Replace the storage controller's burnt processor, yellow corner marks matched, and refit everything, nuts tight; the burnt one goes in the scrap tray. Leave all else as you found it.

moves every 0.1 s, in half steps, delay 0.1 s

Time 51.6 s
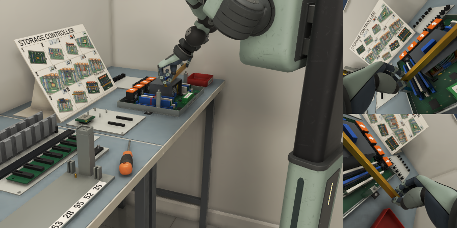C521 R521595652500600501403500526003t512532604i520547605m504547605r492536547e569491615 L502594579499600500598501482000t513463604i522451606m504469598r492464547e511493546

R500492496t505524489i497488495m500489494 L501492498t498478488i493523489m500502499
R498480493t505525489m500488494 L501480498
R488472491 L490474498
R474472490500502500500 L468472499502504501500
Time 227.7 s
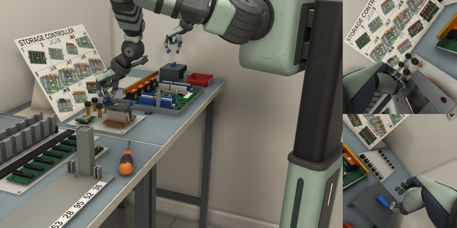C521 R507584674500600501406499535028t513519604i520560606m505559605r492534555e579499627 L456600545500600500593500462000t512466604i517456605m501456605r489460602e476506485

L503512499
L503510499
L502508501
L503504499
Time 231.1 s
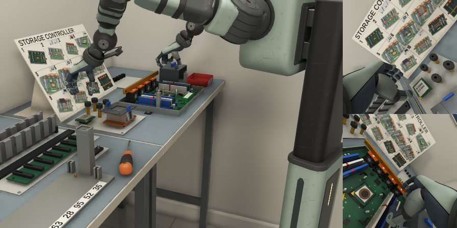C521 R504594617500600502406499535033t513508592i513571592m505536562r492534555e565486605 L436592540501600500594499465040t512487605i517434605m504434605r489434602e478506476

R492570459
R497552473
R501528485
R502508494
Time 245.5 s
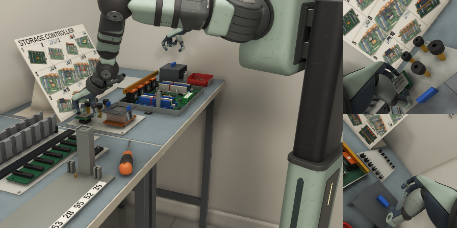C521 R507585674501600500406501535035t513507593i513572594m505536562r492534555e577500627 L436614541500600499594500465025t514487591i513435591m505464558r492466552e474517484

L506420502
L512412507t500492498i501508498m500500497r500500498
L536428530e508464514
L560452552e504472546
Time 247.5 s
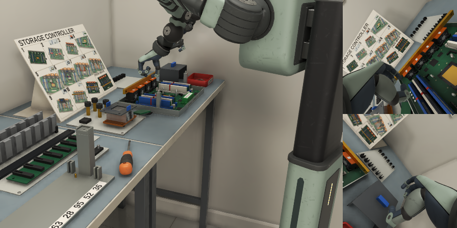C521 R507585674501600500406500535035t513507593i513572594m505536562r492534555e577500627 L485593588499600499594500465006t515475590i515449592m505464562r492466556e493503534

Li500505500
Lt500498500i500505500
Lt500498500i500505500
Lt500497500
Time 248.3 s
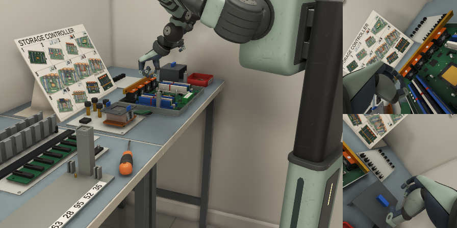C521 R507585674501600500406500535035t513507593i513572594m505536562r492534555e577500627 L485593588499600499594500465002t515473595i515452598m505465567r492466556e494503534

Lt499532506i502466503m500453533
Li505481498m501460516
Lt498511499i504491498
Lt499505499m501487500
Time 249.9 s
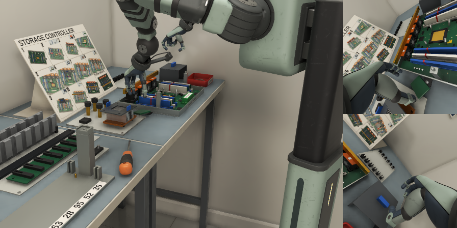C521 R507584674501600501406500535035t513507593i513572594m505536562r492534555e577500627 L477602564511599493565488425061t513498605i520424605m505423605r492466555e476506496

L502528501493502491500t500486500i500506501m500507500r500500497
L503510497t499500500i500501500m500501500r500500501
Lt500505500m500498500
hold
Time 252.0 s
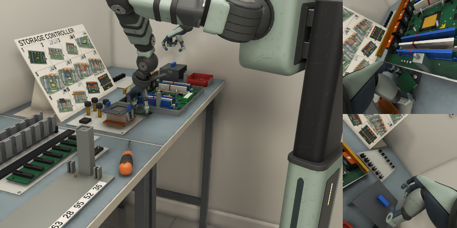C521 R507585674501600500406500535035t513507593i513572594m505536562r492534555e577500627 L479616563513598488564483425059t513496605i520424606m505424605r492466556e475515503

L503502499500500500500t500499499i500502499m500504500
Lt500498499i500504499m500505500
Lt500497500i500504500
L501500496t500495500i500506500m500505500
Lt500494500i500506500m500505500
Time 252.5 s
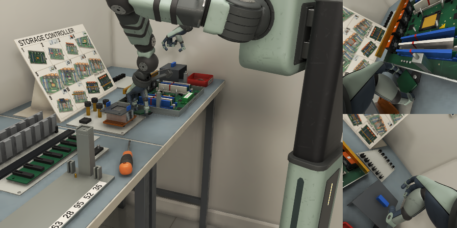C521 R507585674501600500406500535035t513507593i513572594m505536562r492534555e577500627 L480616564513599488564483425053t513494604i520428605m505429605r492466556e475515503

hold
Lt500498500i500501500m500501500
Lt500492500i499504500m500503500r500500498
Lt500485499i499507500m500506499
Lt500483498i499508500m500507499r500500497
L501496498t501483498i500509500m500508499
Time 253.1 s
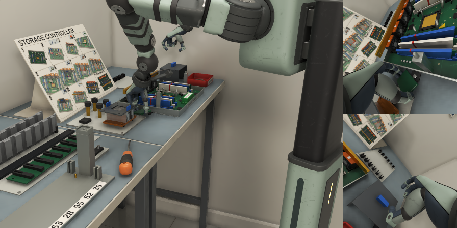C521 R507585674501600500406500535035t513507593i513572594m505536562r492534555e577500627 L480616563513598488564483425048t513492605i520431605m505431605r492466554e475515502

L501492498i500509499r500500498
L501486498r500500498
L501480496t501485498r500500498
L500478494t500484497i499507499m500510498r500500498
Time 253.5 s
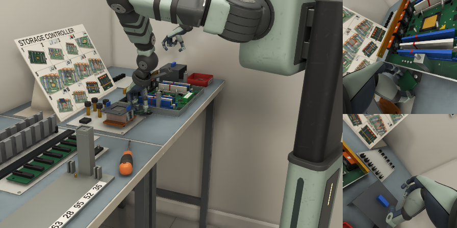C521 R507585674501600500406500535035t513507593i513572594m505536562r492534555e577500627 L479615563513598488564483425040t513487604i520437605m505433605r492466552e475514502

L500476496t500489498i499507499m500508499r500500498
L501482496i500507499m500507499r500500498
Lt499508503i501497502m500498502r500500505
Lt499507503i501498502m500499502r500500506
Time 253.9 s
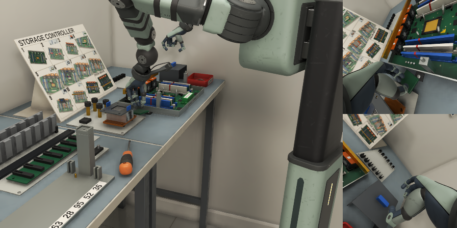C521 R507585674501600500406500535035t513507593i513572594m505536562r492534555e577500627 L479610562513598488564483425013t514470602i519445604m505444603r492466549e476511500

L501498498t499503502i500501501m500502501
Lt500497500i500505500m500504500
Lt500495500i500506500m500505500
Lt500495500i500505500m500504500
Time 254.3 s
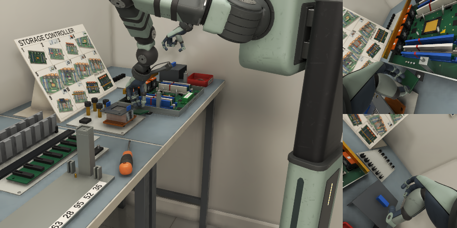C521 R507585674501600500406500535035t513507593i513572594m505536562r492534555e577500627 L479610562513598488564483425017t513475604i520445605m505445605r492466555e476511500

Li500505500m500504500
Lt500496500i500506500m500505500
Lt500496500i500505500m500504500
Lt500496500i500506500m500504500
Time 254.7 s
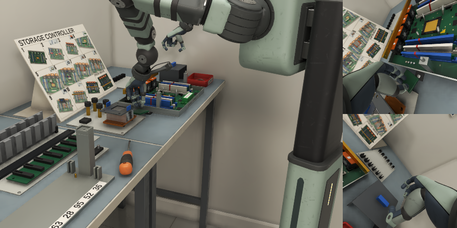C521 R507585674501600500406500535035t513507593i513572594m505536562r492534555e577500627 L479610562513598488564483425007t513470604i520451606m505450605r492466555e476511500

Lt500499500i500503500m501500500
Lt500506500i500494499m500495500
Lt500510500i500488500m500491500
Lt500512500i500486500m500489500
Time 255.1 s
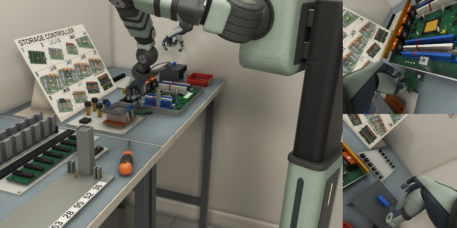C521 R507585674501600500406500535035t513507593i513572594m505536562r492534555e577500627 L479610562513598488564483425002t513468604i520455606m506452605r492466555e476511500

Lt500512500i500486500m500488500
Lt500512500i500488500m500488500
Lt500512500i500488500m500488500
Lt500513500i500488500m500488500
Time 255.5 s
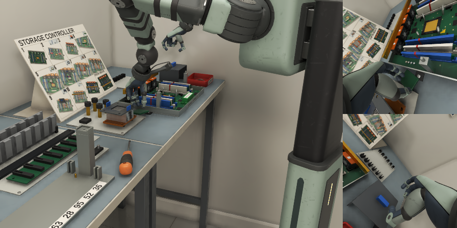C521 R507585674501600500406500535035t513507593i513572594m505536562r492534555e577500627 L479610562513598488564483425031t513482605i520438605m505438605r492466555e476511500

Lt500511500i500490500m500490500
hold
hold
hold
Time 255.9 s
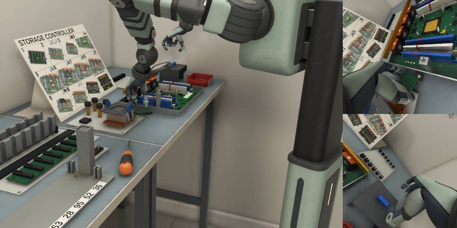C521 R507585674501600500406500535035t513507593i513572594m505536562r492534555e577500627 L479610562513598488564483425057t513495605i520426606m505426605r492466555e476511500

hold
L500500500501496503500
L499500502503490503500
L499502504502486505500
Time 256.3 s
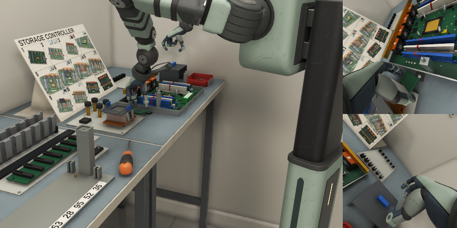C521 R507585674501600500406500535035t513507593i513572594m505536562r492534555e577500627 L479610562512599489566484426059t513497605i520425606m505425605r492466555e476511500

L496502505502484507500
L496502505502484507500
L496500505502486505500
L497500503503490503500
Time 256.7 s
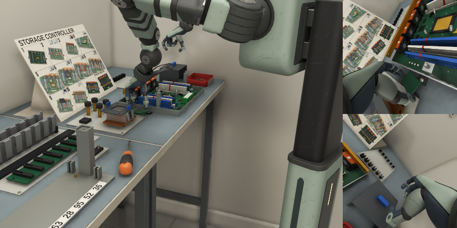C521 R507585674501600500406500535035t513507593i513572594m505536562r492534555e577500627 L478611564509599492575488434059t513497605i520425606m505425605r492466555e476511504

L500500500501496503500
hold
hold
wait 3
L501498496
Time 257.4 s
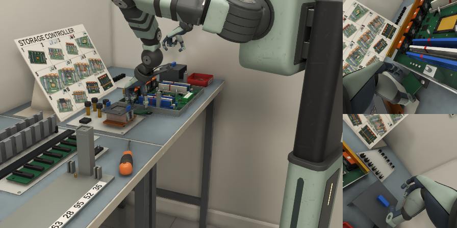C521 R507585674501600500406500535035t513507593i513572594m505536562r492534555e577500627 L477611564507599493577490437059t513497605i520425606m505425605r492466555e477512506

L502498494
hold
hold
L503512499503498497500
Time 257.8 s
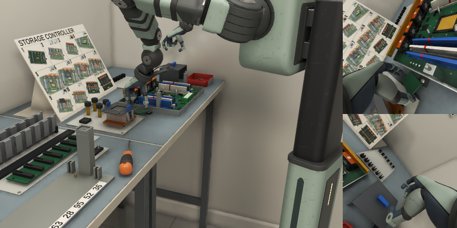C521 R507585674501600500406500535035t513507593i513572594m505536562r492534555e577500627 L477611564507599493577490437059t513497605i520425606m505425605r492466555e477511506

L503524499506498496500
L503526499506498496500
L503522497
L503514497
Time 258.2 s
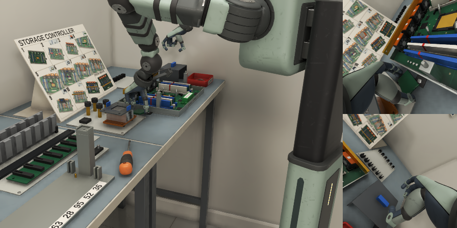C521 R507585674501600500406500535035t513507593i513572594m505536562r492534555e577500627 L478616564510599496577490437059t513497605i520425606m505425605r492466555e476515505

hold
hold
Lm500499501
Lt500498500i500501500m500502501
Lt500495500i500504500m500505501
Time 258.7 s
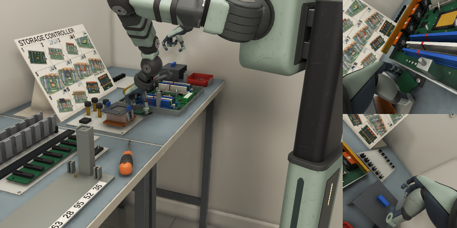C521 R507585674501600500406500535035t513507593i513572594m505536562r492534555e577500627 L478617564510599497577490437059t513497605i520425606m505425605r492466555e476516505

hold
Lt500495500i500504500m500505500
Lt500496500i500504500m500505500
Lt500496500i500504500m500505500
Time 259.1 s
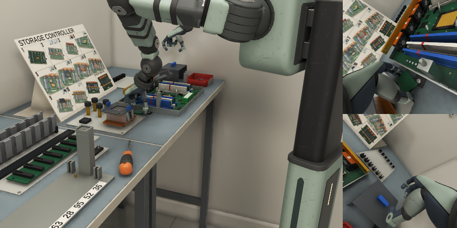C521 R507585674501600500406500535035t513507593i513572594m505536562r492534555e577500627 L478617564509599497577491437050t513492605i520429606m505429605r492466555e476516505

Lt499500500i500499500m500500501
Lt500495500i500501500m500501500r500500499
Lt500490500i499503500m500503500r500500498
L503502497t501487499i499505500m500505499
Lt501489499r500500497
Li500506499m500507499
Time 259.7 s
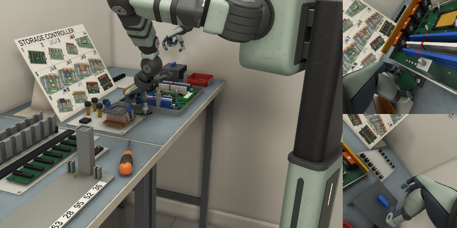C521 R507585674501600500406500535035t513507593i513572594m505536562r492534555e577500627 L478617564510599497577490437048t513490605i520429606m505430605r492466554e476516505

Lt500489498i500507499r500500498
Lt500489499r500500498
Li500506500r500500498
hold
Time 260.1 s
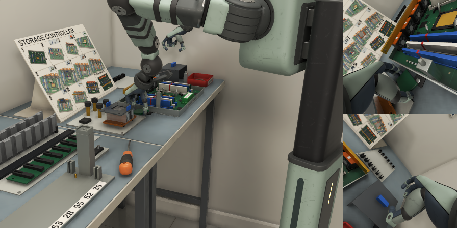C521 R507585674501600500406500535035t513507593i513572594m505536562r492534555e577500627 L478617564510599497577490437048t513490604i520430605m505430605r492466551e476516505

L503498497r500500498
L503492497501500498500
L502484494
L500476494r500499498
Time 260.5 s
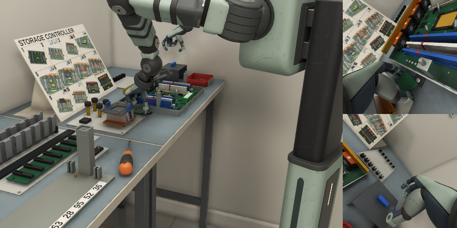C521 R507585674501600500406500535035t513507593i513572594m505536562r492534555e577500627 L478616564510599497577490437048t513491605i520430605m505430605r492466549e476516505

L502474494
L501476496
hold
Lr499499500
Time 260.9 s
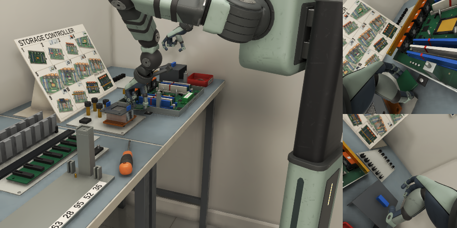C521 R507585674501600500406500535035t513507593i513572594m505536562r492534555e577500627 L478611563510599497577490437048t513491605i520430605m505430605r492465547e476512502

L501498498
hold
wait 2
L503488499
L503474499
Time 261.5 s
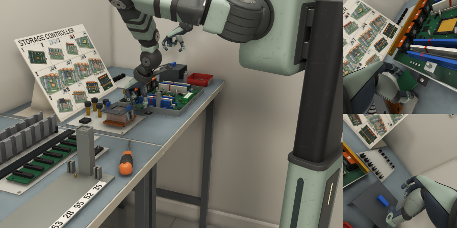C521 R507585674501600500406500535035t513507593i513572594m505536562r492534555e577500627 L478611563511599497577490437048t513491605i520430605m505430605r491464547e476512502

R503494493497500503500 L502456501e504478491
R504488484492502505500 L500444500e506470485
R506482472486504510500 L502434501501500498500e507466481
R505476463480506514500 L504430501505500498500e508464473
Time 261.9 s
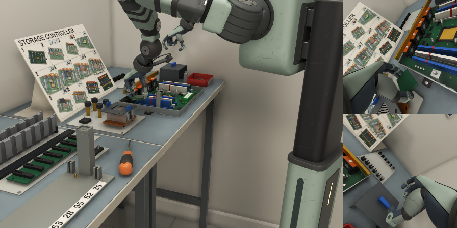C521 R507583672498600496407500536035t513507593i513572594m505536562r492534555e579499627 L478601563511599497577490437048t513491605i520430605m505430605r491464547e477507500

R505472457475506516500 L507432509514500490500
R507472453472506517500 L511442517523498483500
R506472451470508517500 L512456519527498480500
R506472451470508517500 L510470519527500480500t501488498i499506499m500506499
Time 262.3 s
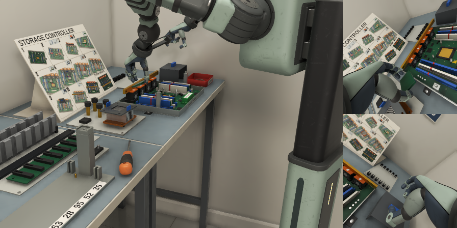C521 R508578662485596477409496541035t513507593i513572594m505536562r492534555e586495629 L480587566519598510577491437038t513484604i520434605m505434604r491464547e478501490

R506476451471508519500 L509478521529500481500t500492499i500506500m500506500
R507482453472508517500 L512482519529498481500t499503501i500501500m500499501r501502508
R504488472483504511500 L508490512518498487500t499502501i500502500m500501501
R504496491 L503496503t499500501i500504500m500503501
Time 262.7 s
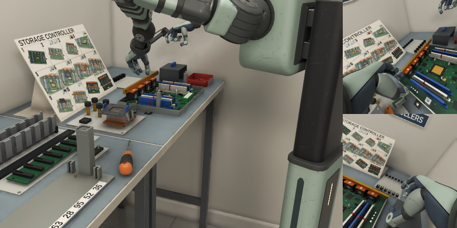C521 R509573652472587460412494547035t513507593i513572594m505536562r492534555e594493632 L482583571533590529576493436027t513478604i520439605m505438605r491466551e477506480

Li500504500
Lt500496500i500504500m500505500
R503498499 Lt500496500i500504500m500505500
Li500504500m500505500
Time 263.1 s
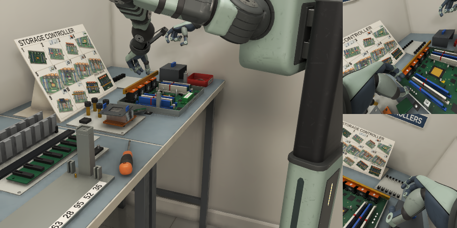C521 R508573652472587459412494547035t513507593i513572594m505536562r492534555e595493633 L482583572533590529576493436021t512476604i520443605m505442605r492466555e477507479

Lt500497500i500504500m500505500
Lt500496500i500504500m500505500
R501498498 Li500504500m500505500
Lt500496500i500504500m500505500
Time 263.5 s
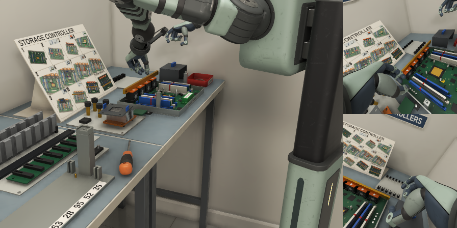C521 R509573652472587459412494547035t513507593i513572594m505536562r492534555e595493633 L482583572533590529576493436012t513472604i520447605m505448605r492466555e477507479

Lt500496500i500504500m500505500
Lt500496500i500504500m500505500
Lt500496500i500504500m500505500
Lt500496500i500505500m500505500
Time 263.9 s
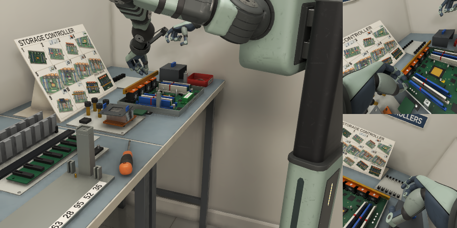C521 R508573652472587459412494547035t513507593i513572594m505536562r492534555e595493632 L482583572533590529576493436002t513468604i520452605m505454605r492466555e477507479

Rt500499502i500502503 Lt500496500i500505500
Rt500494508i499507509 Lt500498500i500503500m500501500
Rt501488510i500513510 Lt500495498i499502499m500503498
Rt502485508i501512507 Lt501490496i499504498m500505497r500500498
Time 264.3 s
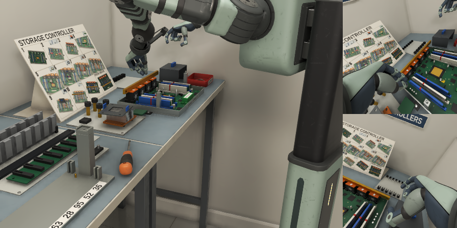C521 R508573652472587459412494547040t513504598i512577600m505536562r492534555e595493632 L482583572533590529576493436000t513466605i520456605m505457606r492466555e477507479

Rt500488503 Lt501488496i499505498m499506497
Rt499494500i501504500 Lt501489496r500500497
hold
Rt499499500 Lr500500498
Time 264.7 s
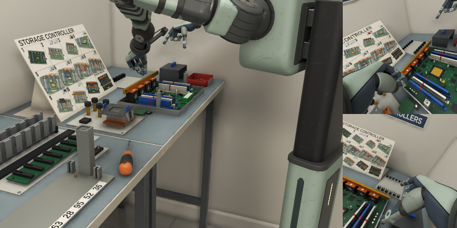C521 R508573652472587459412494547059t513490603i513588604m505536562r492534555e595493632 L482583572533590529576493436000t513462604i520457605m504459605r492466553e477507479

Lr500500498
Rt500508501i500497501 L501500498499498502500t501494498i499502499m500502499
Rt500509501i500493501 L501504496497496503500t500509501i501490501m501488501r500500501
Rt500508501i500490501 L501510492491492507500t499527501i502476501m501473501r500500504
Rt500506500 L500516489486486510500t499531500i500474500m501471500r500500505
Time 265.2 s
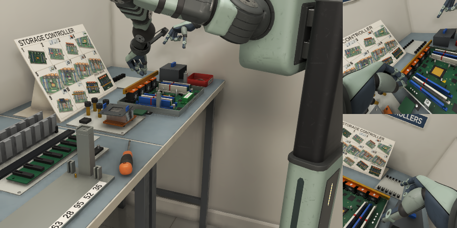C521 R508573652472587459412494547053t513496604i513586605m505536562r492534555e595493632 L482583571532590529577493437000t513463604i520455605m504457605r492466551e477506480

Rt500505500i500494500 L499522487482480513500t500525500i499478500m501478500
Rt500505501i500495501 L497528484477478517500i498489499
Rt500501500i500498500 L496532482474476518500
L496536482475474521500t500502500
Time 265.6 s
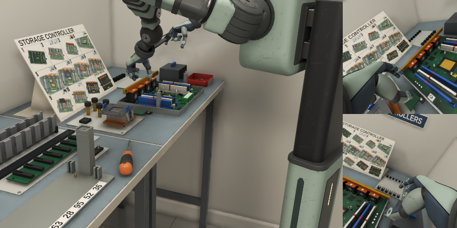C521 R508573652472587459412494547042t513502605i513577605m505536562r492534555e595493632 L481588568520596520586493449051t513492605i520428606m505428606r492466556e478502492

L498546482475474521500
Rt499500500 L497556484475476521500
L499562487480482518500
Rt500501500 L503562493487490512500
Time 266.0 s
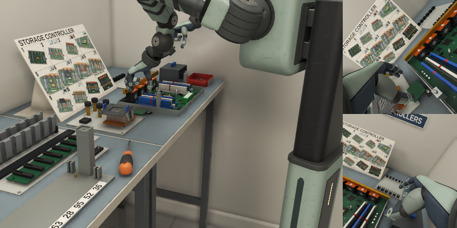C521 R509573652472587459412494547042t513502605i513576605m505536562r492534555e595493632 L479599564502600503594499467055t513495605i520427605m506427606r492466556e483502516

L504552495493494508500e510548547
L501534496496498505500
L501520496
hold
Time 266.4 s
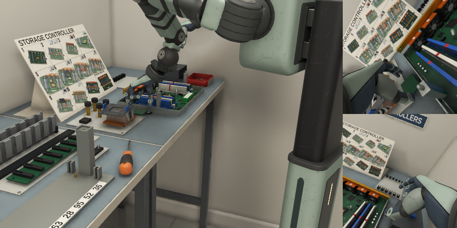C521 R509573652472587459412494547041t513503605i513576605m505536562r492534555e595493632 L479610564495600496596503471055t513495605i520427605m506427606r492466556e486511528

hold
hold
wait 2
R500498496
hold
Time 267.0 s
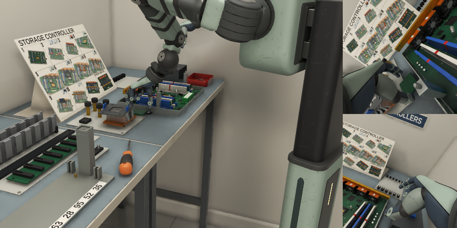C521 R509573652472587459412494547041t513503605i513576605m505536562r492534555e595493632 L479611563495600496596504471055t513495605i520427605m506427606r492466556e486511528

hold
hold
L498512499
L496524499
L496528499499498502500
